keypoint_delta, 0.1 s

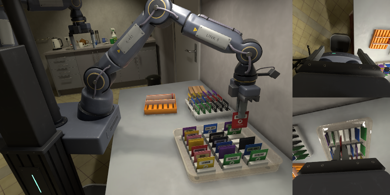R 304 353 554, 0 100 0, 1 0 -100, 5. L -369 119 1042, 0 100 0, 99 0 -14, 110. Base. Camera 500, -4 41 91, 99 11 0

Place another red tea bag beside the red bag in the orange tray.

R478496540504500504494500496 L500500500500500501500500501 B500500500
